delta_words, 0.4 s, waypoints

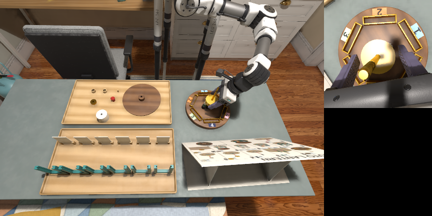R 250 617 414, -40 91 12, 29 1 96, 71. Base. Camera 1509, 2 86 51, 100 -2 0

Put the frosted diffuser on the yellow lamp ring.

R left 4 up 39 cw 1 B500500500
